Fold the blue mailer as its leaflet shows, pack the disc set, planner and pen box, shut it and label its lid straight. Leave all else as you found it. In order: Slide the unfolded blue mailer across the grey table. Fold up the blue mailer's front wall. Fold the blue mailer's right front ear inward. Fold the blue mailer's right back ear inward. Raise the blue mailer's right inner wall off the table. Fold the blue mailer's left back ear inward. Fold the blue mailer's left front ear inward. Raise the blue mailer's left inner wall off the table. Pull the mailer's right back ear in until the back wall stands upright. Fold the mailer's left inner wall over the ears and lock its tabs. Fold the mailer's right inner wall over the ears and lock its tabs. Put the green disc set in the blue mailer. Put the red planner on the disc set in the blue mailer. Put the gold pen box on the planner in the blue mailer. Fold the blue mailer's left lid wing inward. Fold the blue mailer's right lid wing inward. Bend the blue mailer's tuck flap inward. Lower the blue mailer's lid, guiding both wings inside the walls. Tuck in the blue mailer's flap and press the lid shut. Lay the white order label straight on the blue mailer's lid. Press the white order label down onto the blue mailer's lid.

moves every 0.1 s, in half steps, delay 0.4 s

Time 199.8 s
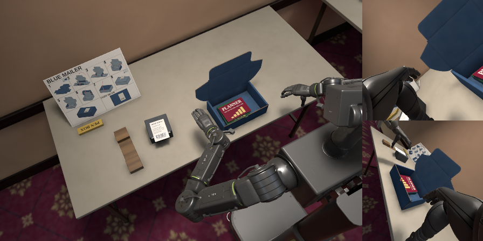C560 R608798440485599508413483546081t512489603i518590604m503590605r489591602l477588586e704732409 L502800416479588542540547421080t513521597i518401599m504400599r489400596l476404580e488770310

L499500497
L496500498
hold
hold
L499498497
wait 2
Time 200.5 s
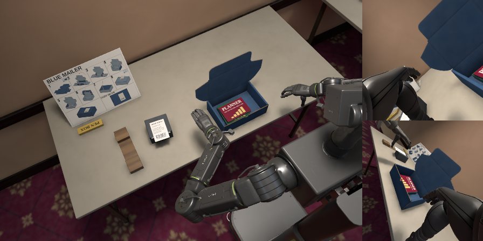C560 R608798440485599508413483546081t512489603i518590604m503590605r489591602l477588586e704732409 L501800416479588541540547421080t513521597i518401599m504400599r489400596l476404580e488770310

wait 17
B500502499
B500507497
L499500497 B500515494
B500523491
B500530488
B500538485
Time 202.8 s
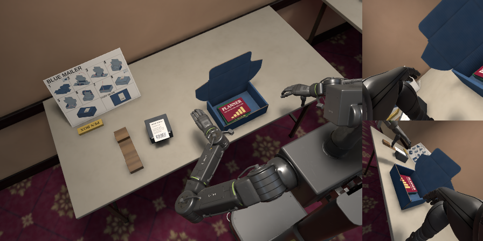C560 R608798440485599508413483546081t512489603i518590604m503590605r489591602l477588586e703732409 L501800416479588541540547421080t513521597i518401599m504400599r489400596l476404580e488770309

B500545483
B500551480
B500555478
B500560476
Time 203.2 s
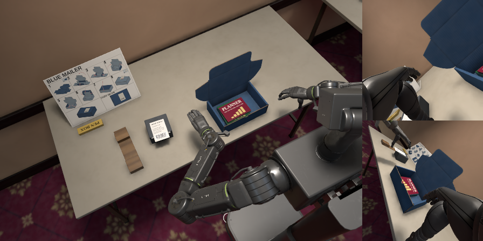C560 R604798436485599508414483548081t512489603i518590604m503590605r489591602l477588586e698733402 L495800414480588542538547420080t513521597i518401599m504400599r489400596l476404580e479770308

B500565474
R499498497 B500568473
B501570472
B501572471
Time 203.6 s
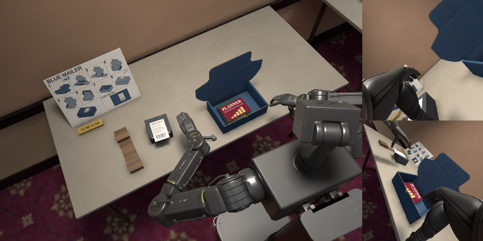C560 R589798425486599509418483554081t512489603i518590604m503590605r489591602l477588586e678732383 L480800410482588543532547418080t513521597i518401599m504400599r489400596l476404580e454770306

B501573471
B500573471
B500572472
B501569472
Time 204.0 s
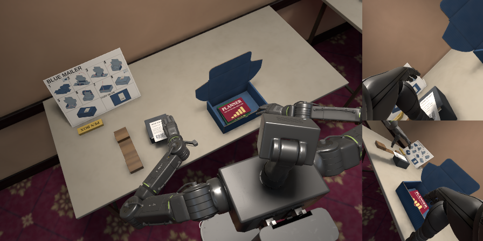C560 R573798414487599510422483560081t512489603i518590604m503590605r489591602l477588586e662732368 L463800408486588544527547416080t513521597i518401599m504400599r489400596l476404580e433770305

B501566474
B500563475
B500559477
B500553478
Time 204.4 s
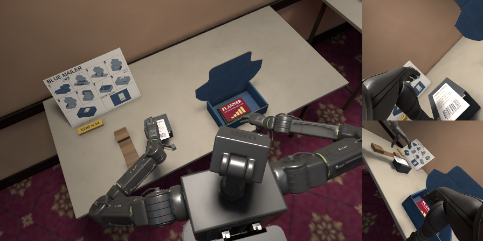C560 R550797402488599512428483567081t512489603i518590604m503590605r489591602l477588586e632732345 L440800406490588546518547413080t513521597i518401599m504400599r489400596l476404580e397770307

B500547481
B500541484
B500535487
B500527489
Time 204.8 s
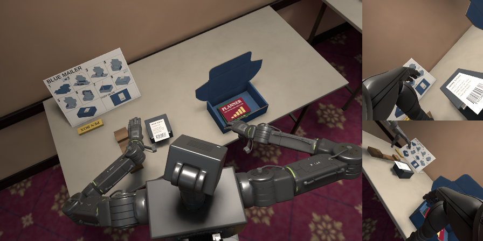C560 R534797395489599512432483572081t512489603i518590604m503590605r489591602l477588586e615732335 L425800406493588546513547412080t513521597i518401599m504400599r489400596l476404580e379770309

B500519492
B500511495
hold
hold
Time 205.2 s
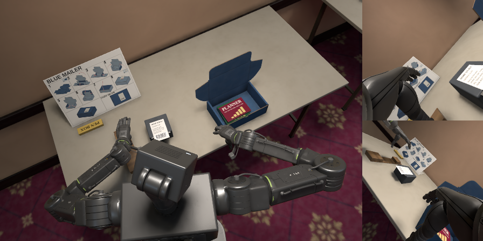C560 R521797390489599513436483575081t512489603i518590604m503590605r489591602l477588586e597732325 L412800407496588546508547412080t513521597i518401599m504400599r489400596l476404580e360770313

hold
hold
hold
hold
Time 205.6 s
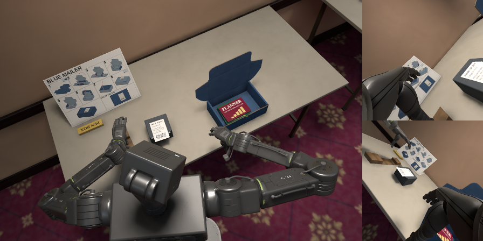C560 R518797388490599513437483576081t512489603i518590604m503590605r489591602l477588586e594732323 L409800407496588546507547412080t513521597i518401599m504400599r489400596l476404580e357770314

hold
hold
hold
L488500504498498499500t500498501i500503502m499502501r500503502l500502502
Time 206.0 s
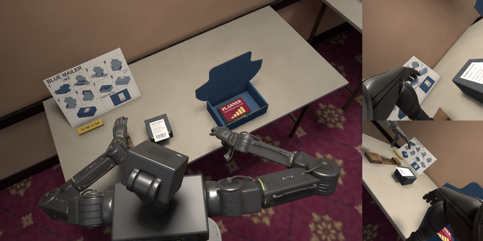C560 R518798389489599513437483576081t512489603i518590604m503590605r489591602l477588586e594732323 L410800407496588546507547412080t513521597i518401599m504400599r489400596l476404580e357770314

L470502509497496497500t500492504i500509505m499508505r500508505l500507505
L441506521492494494500t500489506i500513506m500512506r500513505l500510507
L417508533489490491500i500513504m500512504r500513504l500511507
L397510540485488489500t500494503i500510503m500512502r500511501l500509505
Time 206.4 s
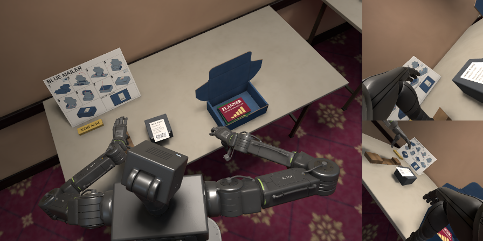C560 R518798389489599513437483576081t512489603i518590604m503590605r489591602l477588586e594732324 L410800407496588546507547412080t513521597i518401599m504400599r489400596l476404580e357770314

L385510543483486489500t500492502i500508501m500511501r500511500l500507503
L380512546481484488500t500489501i500506500m500511500r500505500l500503501
L379510547482484486500t500490501m500505500r500506500l500502501
L379510547482484486500t500496500i500504500m500503500l500503502e486462524
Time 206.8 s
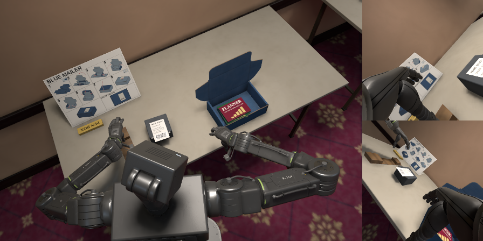C560 R518798389489599513437483576081t512489603i518590604m503590605r489591602l477588586e594732323 L403801410497590543510543410080t513512603i518414604m503411605r489412602l476414587e355767314

L379510547482484486500t500497500e490466530
L377512547481484488500t500497500e496470537
L379514547483484489500t500501500
L383520549481484488500t500492500i500505500m500503499
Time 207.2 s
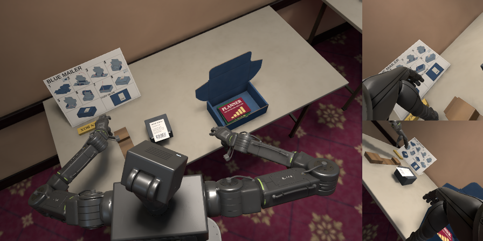C560 R518798389489599513437483576081t512489603i518590604m503590605r489591602l477588586e594732323 L385803417500594534520533408064t513500605i518423605m503424605r489422602l476420590e351761315

L391532550481484488500t500499500i500501500m500501500
L411554548481484488500t500494500i500503500m500502500
L437574543483484489500t500502500i500498500m500499501
L463572532487488490500i500498500m500499500
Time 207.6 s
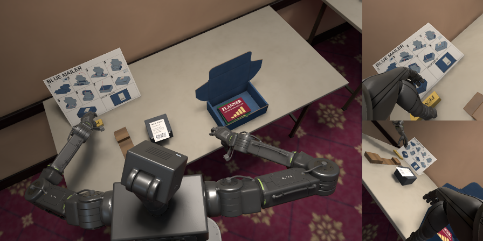C560 R518798389489599513437483576081t512489603i518590604m503590605r489591602l477588586e594732323 L365806425505597524530521407060t513498605i518425605m503425605r489425602l477425592e350756321

L480560522490490494500
L494538510
hold
hold
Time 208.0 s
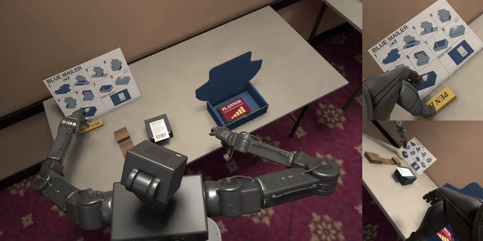C560 R518797389489599513437483576081t512489603i518590604m503590605r489591602l477588586e594732323 L350813433511598514539509408053t513493605i518428606m503427605r489425602l477425592e355757331

hold
hold
hold
L501498498
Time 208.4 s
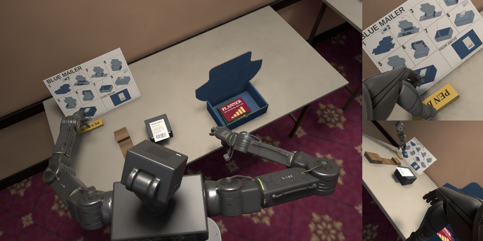C560 R518798389489599513437483576081t512489603i518590604m503590605r489591602l477588586e594732323 L348821436513599510543503410057t513496605i518426606m503426605r489425602l477425592e361759338

hold
L503496499
hold
hold
L501498498
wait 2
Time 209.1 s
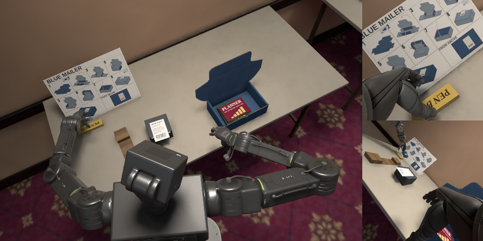C560 R518798389489599513437483576081t512489603i518590604m503590605r489591602l477588586e594732323 L348821436513599510543504410057t513496605i518426606m503426605r489425602l477425592e361759338

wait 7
L501506498
L501518498
L501536498
L501550498
L499554497
L501552498
L499544497
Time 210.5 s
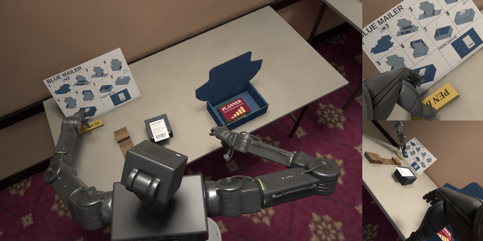C560 R518797389489599513437483576081t512489603i518590604m503590605r489591602l477588586e594732323 L348823436513599510543504410057t513496605i518426606m503426605r489425602l477425592e362760338

L499538497
L501528498
L501518498
hold
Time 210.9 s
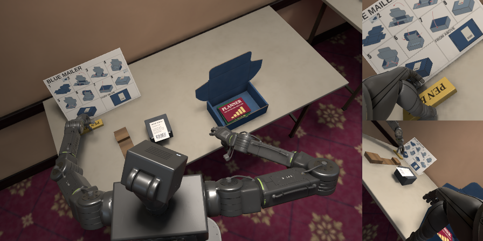C560 R518798389489599513437483576081t512489603i518590604m503590605r489591602l477588586e594732323 L348831436513599510543503410057t513496605i518426606m503426605r489425602l477425592e366762341

hold
L502500496
hold
hold
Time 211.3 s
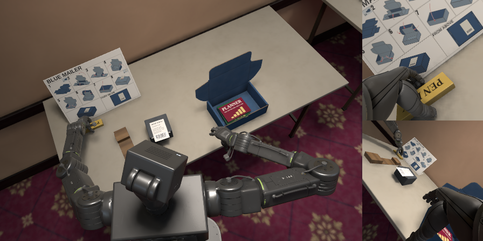C560 R518798389489599513437483576081t512489603i518590604m503590605r489591602l477588586e594732323 L348836436513599510543503410057t513496605i518426606m503426605r489425602l477425592e371764344

L501498498
hold
hold
hold
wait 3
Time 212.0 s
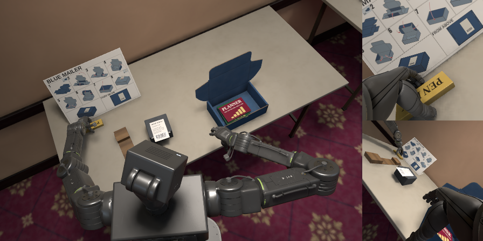C560 R518798389489599513437483576081t512489603i518590604m503590605r489591602l477588586e594732323 L348836436513599510543504410057t513496605i518426606m503426605r489425602l477425592e371764344

hold
Lt500502500m500501500r500501500l500501500
Lt500498500i500504500m500505500r500505500l500505500
Lr500505500l500504500
Li500504500m500505500r500505500l500501499
Lt500498500i500504500m500505500r500505500l499498498
Lt500498500i500505500m500505500r500505500
Lt500497500i500505500m500505500r500505500l499496499
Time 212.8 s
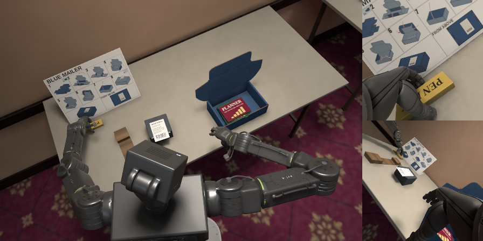C560 R518798389489599513437483576081t512489603i518590604m503590605r489591602l477588586e594732323 L348836436513599510543504410054t513495605i518428606m503428605r489428602l477430593e371764344

Li500505500m500505500r500505500l500494499
Lt500497500i500506500m500505500r500505500
Lt500497500i500506500m500505500r500505500
Lt500496500i500506500m500505500r500505500
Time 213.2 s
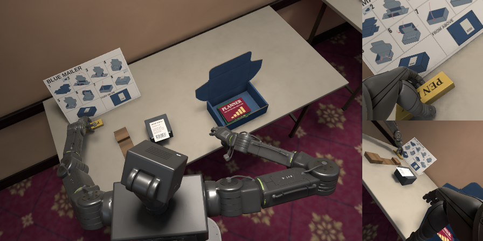C560 R518798389489599513437483576081t512489603i518590604m503590605r489591602l477588586e594732323 L348836436513599510543504410046t513493605i518433606m503435605r489434602l477430592e371764344

Lt500500499i500506500m500505500r500505500
Lt500496499i500502499m500501499r500506500l500501500
Lt500487498i500504498m500501499r500504500l500502501
Lt501479497i500506498m500502499r500501500
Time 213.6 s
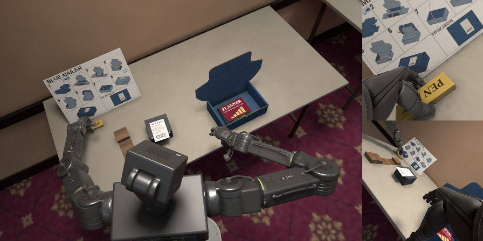C560 R518798389489599513437483576081t512489603i518590604m503590605r489591602l477588586e594732323 L348836436513599510543504410037t513490605i518440606m503440605r489440602l477425591e371764344

L501494498t501479497i499508498m500503499r500502499
L502486496t500480497i499510498m500505499r501503499l500499500
L502470496i500511498l500499500
L502452496
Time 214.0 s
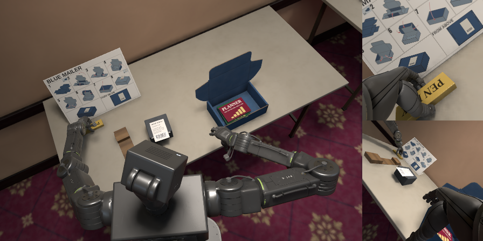C560 R518798389489599513437483576081t512489603i518590604m503590605r489591602l477588586e594732323 L348836436513599510543504410035t513490604i518442605m503442605r489443603l477425592e371764344

L501428492502502501500i500511497
L506408485506506502500e434468449
L513392473510510502500
L524384462512514503500
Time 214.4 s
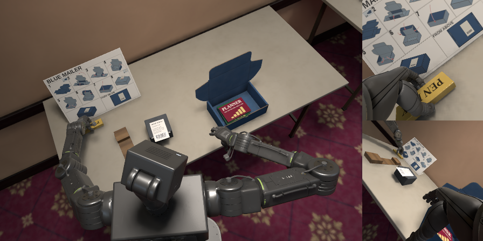C560 R518798389489599513437483576081t512489603i518590604m503590605r489591602l477588586e594732323 L348834436513599510543504410034t513488604i518442606m503442605r490442602l477425592e369764343

L543390453516516504500
L567406448517520505500
L592430445517520505500
L611456446516520502500
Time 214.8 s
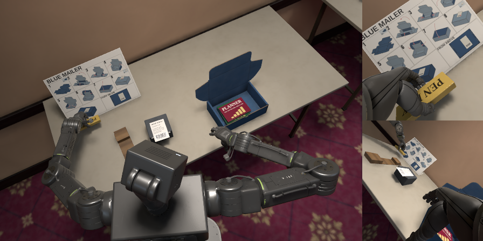C560 R518798389489599513437483576081t512489603i518590604m503590605r489591602l477588586e594732323 L349820434512598513540507409034t513489604i518442605m503442605r490443602l477425592e360760336

L621476448516518502500
L626488450516518502500
L628494451516518502500
L628494451516518502500
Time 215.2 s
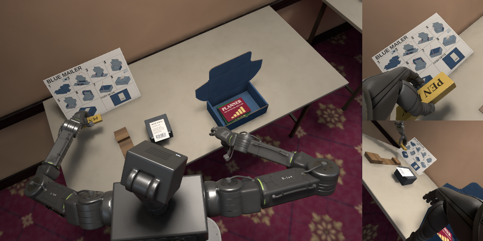C560 R518797388489599513437483576081t512489603i518590604m503590605r489591602l477588586e594732323 L361805426510597522530518406034t513489604i518442605m503442605r490443602l477425592e349754321

L628496451516518504500
L626496450516518504500t499481496e519538486
L626496450516518504500e523540490
L626496450516516502500e527544492
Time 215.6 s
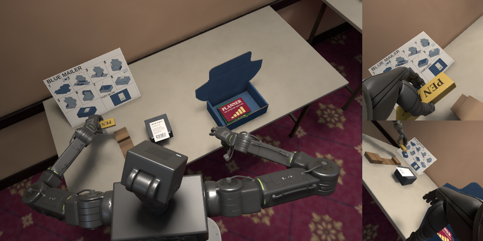C560 R518798389489599513437483576081t512489603i518590604m503590605r489591602l477588586e594732323 L378804419510595528521525406034t513489604i518442605m503442605r490443602l477425592e349756316

L624494451516516502500
L619494454516516504500
L603494460514514503500
L580496468510512502500
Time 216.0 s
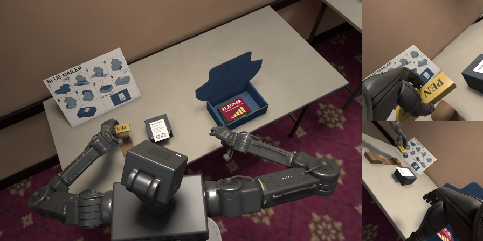C560 R518797389489599513437483576081t512489603i518590604m503590605r489591602l477588586e594732323 L401803411511593536511535407034t513489604i518442605m503442605r490443602l477425592e353764313

L550496477
L527498487
hold
hold
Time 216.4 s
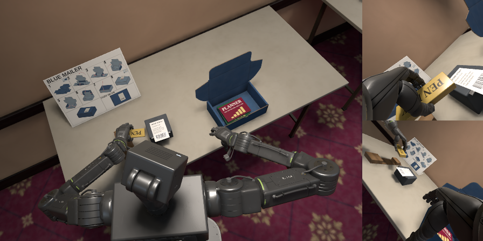C560 R518798389489599513437483576081t512489603i518590604m503590605r489591602l477588586e594732324 L418802405512590542503542409034t513489604i518442605m503442605r490443602l477425592e358772313

hold
hold
L499500497502500501500 B500499500
B500495502
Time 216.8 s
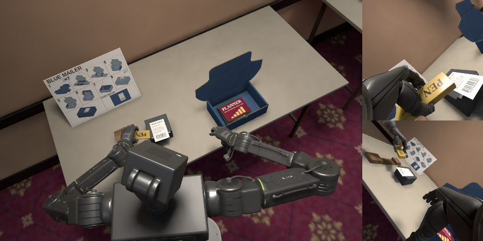C560 R518798389489599513437483576081t512489603i518590604m503590605r489591602l477588586e594732324 L422802404513589543501543410034t513489604i518442605m503442605r490443602l477425592e360773313

B500488505
L503498499 B501480508
B501472511
B501466514
B501460516
